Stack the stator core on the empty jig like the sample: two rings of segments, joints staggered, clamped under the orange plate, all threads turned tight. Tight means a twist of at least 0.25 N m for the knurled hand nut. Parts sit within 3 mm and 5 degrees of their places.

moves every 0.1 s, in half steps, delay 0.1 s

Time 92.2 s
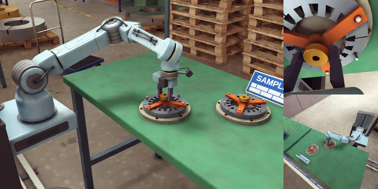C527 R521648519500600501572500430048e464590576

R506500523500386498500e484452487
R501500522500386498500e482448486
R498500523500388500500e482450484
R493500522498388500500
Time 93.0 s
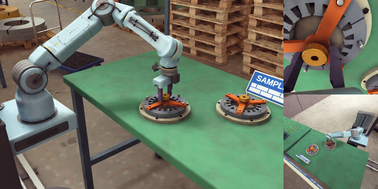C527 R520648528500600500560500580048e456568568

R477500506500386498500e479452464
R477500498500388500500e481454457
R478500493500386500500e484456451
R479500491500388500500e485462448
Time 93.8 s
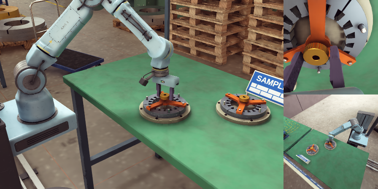C527 R511648526500600500413500549048e449550549

R502500485500434500500
R501500496500478500500
hold
hold
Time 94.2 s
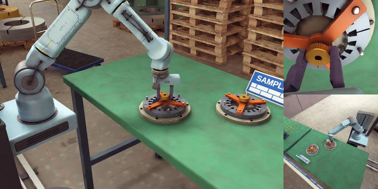C527 R511648523500600500400500499039e449548541

hold
R499500502500508500500
R502500508500546500500
R504500516500588500500
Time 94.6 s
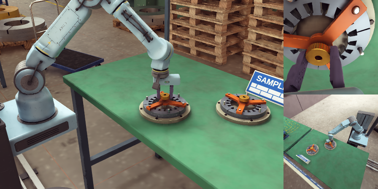C527 R512648523500600500400500502039e449548541

R509500518500610500500
R513500517500612500500e509526560
R516500513500612500500e511532559
R517500510500612500500e514536554
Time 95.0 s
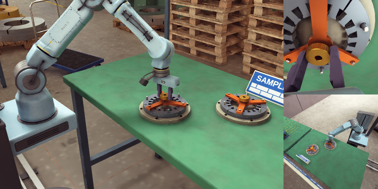C527 R513648526500600500427500568039e450552551

R520500507500612500500e516540549
R521500503500614502500e518544547
R520500499500612500500e519548543
R521500495500614500500e520550540
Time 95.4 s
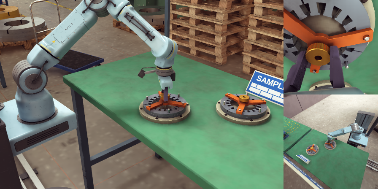C527 R516648528500600500501500600039e453560562

R518500491500612500500e521552534
R516500488500610500500e520552530
R513500484500612500500e521554526
R510500483500614500500e520554524
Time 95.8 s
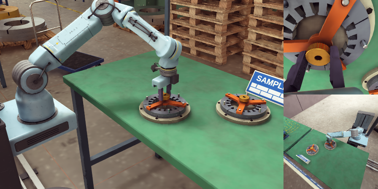C527 R520648526500600500575500566039e457571570

R506500482500610500500e519552520
R501500481500610500500e519552518
R498500482500612500500e517554518
R494500483500612500500e516552515
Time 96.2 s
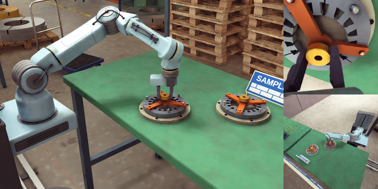C527 R521649523500600500599500488039e461582575

R490500486500612500500e514554515
R488500486500612500500e512552514
R485500491502612501500e510554514
R484500494502612501500e508556515
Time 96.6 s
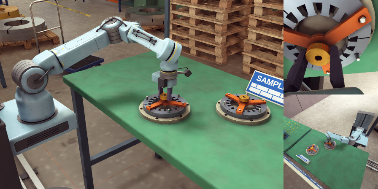C527 R519649519500600500557500418039e464593578

R483498498502612500500e506556515
R482498502502614500500
R483498508502612500500
R484498512502612500500
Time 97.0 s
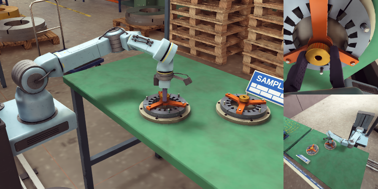C527 R515649518500600500477500403039e465606582

R487498516502610500500e502556508
R490498517502612500500e501560506
R495498520502612500500
R499498519502604500500
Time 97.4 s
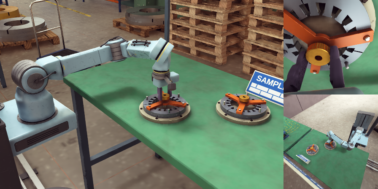C527 R512649520500600500412500452039e465618584

R501498514502564500500
hold
hold
hold
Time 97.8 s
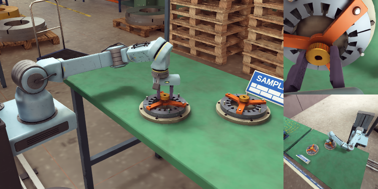C527 R511649523500600500400500500039e465625584

R503498503502500500510
R503498503502500500509
hold
hold
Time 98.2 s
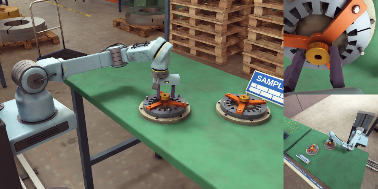C527 R511649523500600500400500501048e465625584

R500500500500492498500
R497500497500482498500
R496500491500456500500
R500500482500418500500
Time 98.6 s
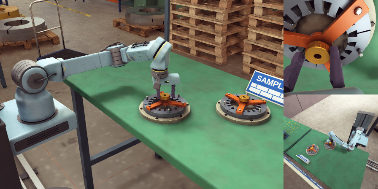C527 R511649523500600500400500491048e465624584

R507500478500392500500
R513500478498384500500
R517500484498382499500e503446487
R519498487500382498500e501444485
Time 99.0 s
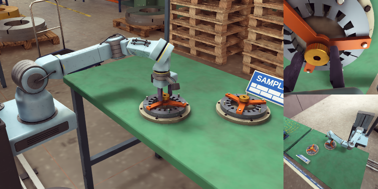C527 R513649519500600500437500422048e465613583

R520500491500384500500e501444481
R524498496500384500500
R524498504500384500500
R523500509500384500500
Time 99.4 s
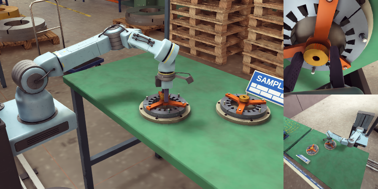C527 R518649517500600501519501402048e465600579

R520500514500382498500e492446483
R516500515500384498500e490452486
R511500520498382499500e486450487
R508498523498384500500e484448485
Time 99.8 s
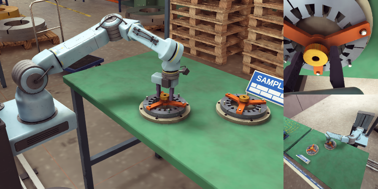C527 R522649520500600501588500453048e463588576

R504498524500384500500e484448483
R499500521500384500500e482448484
R491500523500382500500e479446483
R487500522500382500500
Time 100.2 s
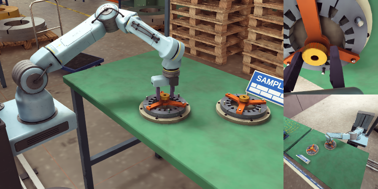C527 R522649525500600501592500538048e460577572

R483500516500386498500
R481500513500384498500
R478498510498384500500e478450468
R476500504498384500500e479454466
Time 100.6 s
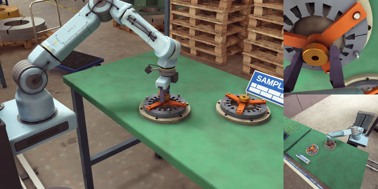C527 R518649529500600501530499595048e455564566

R477500498500384500500e481456457
R475500492500382500500e481456449
R479500489500384498500e485460446
R482500486500382500500e488464443
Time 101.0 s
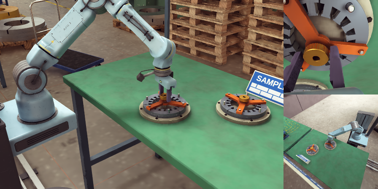C527 R513649528500600500446500584048e451555557

R487498481500382500500e492472442
R497500478500384500500e496480441
R500500482500410500480e499488455
R501500489502456500500
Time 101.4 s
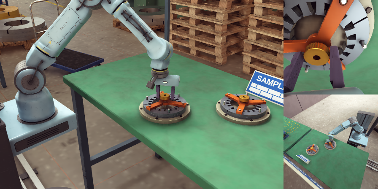C527 R511649524500600500401500513048e449549544

hold
hold
hold
hold
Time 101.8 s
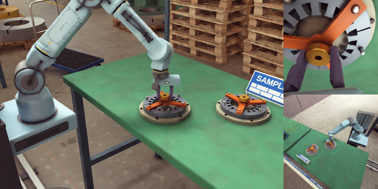C527 R512649523500600501400500503039e449548541

R499500504500526500500
R503500512500570500500
R506500517500602500500
R510500516500614500500e507526560
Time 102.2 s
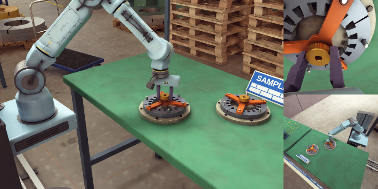C527 R512649525500600501407500536038e449549544

R514500513500610502500e511532561
R517500512500612502500
R518500508500612502500
R519500503500612502500
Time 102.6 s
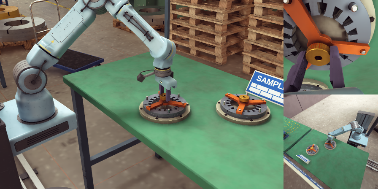C527 R515649528500600500464500593038e451555557

R520500499500612500500e517546545
R520500497500612500500e519550543
R519500493500610500500e519550536
R516498490500610500500e520552532
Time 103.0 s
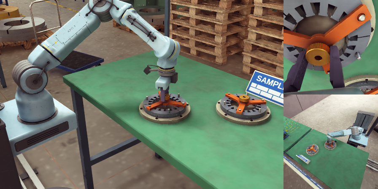C527 R518649527500600500545500589038e455564566

R515498486500612500500e521554528
R510498483500612500500e520552524
R508498482500612500500e520552522
R504498483500612500500e519552518
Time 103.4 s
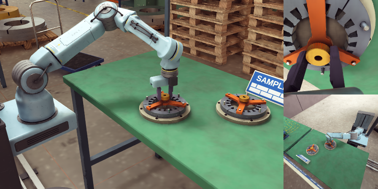C527 R521649524500600500597500526038e459575572

R500498482500612500500e516552517
R496498483502612500500e516554515
R492498483502614500500e514554515
R488498486502614501500e514552513
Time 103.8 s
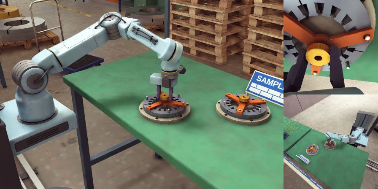C527 R520649520500600500584500446038e462587576

R487498489502614501500e512554514
R484498494500612502500
R483498498502610500500
R484498502502610500500
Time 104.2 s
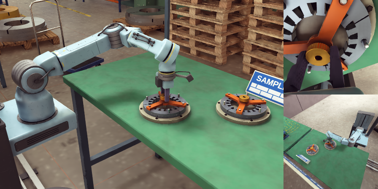C527 R517649518500600500515500401038e465599580

R485498506502612500500e505558511
R484498510502614500500e503560512
R487498514502614500500e500556510
R490498517502612500500e501554506
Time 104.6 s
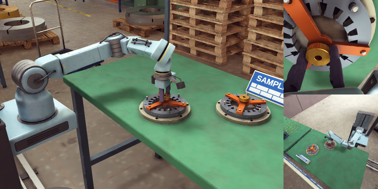C527 R513649519500600500437500422038e465611583

R492498518502612500500e501554504
R497498521502612500500e500552502
R500498516502586500500e500540500
R502498510501544498500
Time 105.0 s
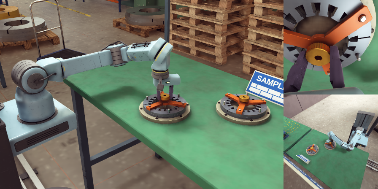C527 R511649522499600500400499493038e465623584

hold
hold
R503498503502498500510
hold
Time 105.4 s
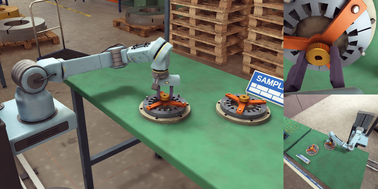C527 R511649523499600500400499504038e465626584

hold
hold
R502500500500496498500
R500500498500488498500
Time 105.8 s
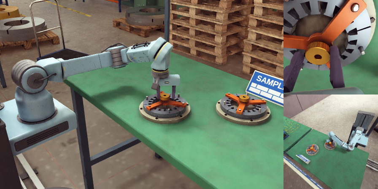C527 R511649523499600500400499504049e465625584

R495500495500474500500
R497500486500440500500
R501500479500408500500
R509500479500392500500
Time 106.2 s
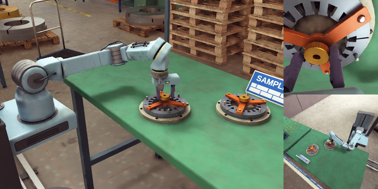C527 R511649522500600500404500472049e465622584

R514500480500388500500
R517500484500388498500
R517498487500390498500e501446485
R521498493500388500500e500448484
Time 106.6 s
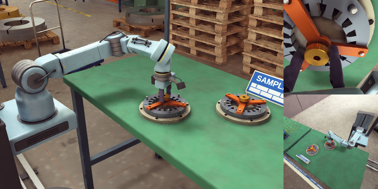C527 R514649518500600500456500410049e465609582

R524500496500390500500e500448482
R523500502500392498500e496448484
R520500507500388498500e494444483
R517498512498390500500e492448485
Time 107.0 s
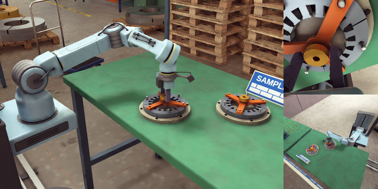C527 R519649518500600501538501407049e465598578

R516498515498392500500e490452486
R513500517500390500500e488450484
R509500518500388500500e486450485
R505498521500390498500e486450485
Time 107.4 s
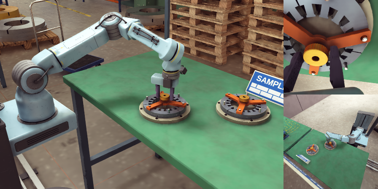C527 R522649521500600500594500465049e463587575

R500500525500390500500e482450486
R495500522500388500500e481448482
R491500521500392500500e481450482
R486500518500388498500e479448481
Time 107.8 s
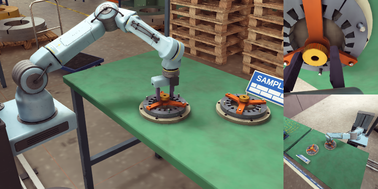C527 R522649526500600501589500546049e459576572

R483500515500390498500
R480500511498392500500
R479498507498392500500
R478500503500388500500e480454462
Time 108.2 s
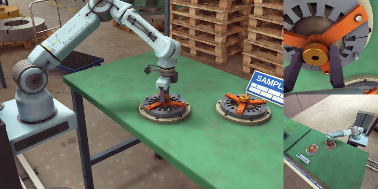C527 R518649529500600500526500596049e455564566

R477500498500388500500e481458457
R478500493500390500500e483460455
R481498488500390498500e486462450
R484500483500390498500e489466447
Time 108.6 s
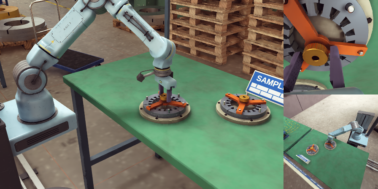C527 R513649528500600500445500584049e451555557

R485500483500390500500e492474444
R493500481500390500500e496480443
R499500480500398500479e500486449
R502500485500434500500
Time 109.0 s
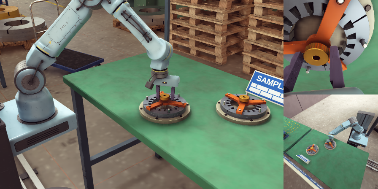C527 R511649524500600500402500518049e449549545

hold
hold
hold
hold
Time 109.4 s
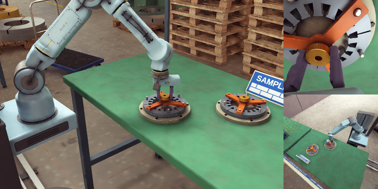C527 R512649523500600500400500498039e449548541

R499500502500508500500
R500500510500546500500
R504500516500588500500
R509500518500610500500e505520554
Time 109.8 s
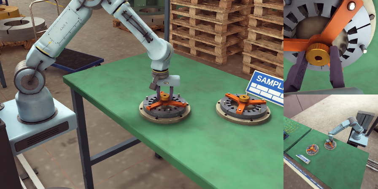C527 R512649524500600500402500521039e449549543

R513500517500614500500e509526560
R516500515500614500500e510532557
R517500512500612500500e511536553
R520500507500614500500e515540552
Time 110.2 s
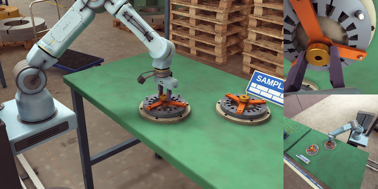C527 R514649527500600500449500586039e451554554

R521500503502614500500e518544549
R520498499502612500500
R521498495500612500500
R518498491500614500500
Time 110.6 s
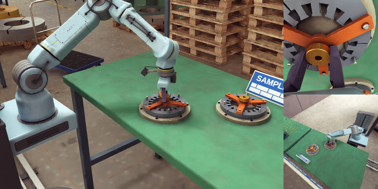C527 R518649528500600500530500595039e454562565

R517498487500612500500e520554532
R515498484500614500500e522558530
R510498483500612500500e520554524
R506498482500612500500e519552520
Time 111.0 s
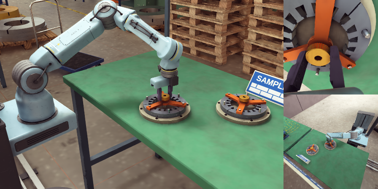C527 R521649525500600500592500540039e458574571

R503498481500612500500e517552518
R500498482500612500500e517554518
R496498483500612500500e515554517
R492498483500612500500e512552516
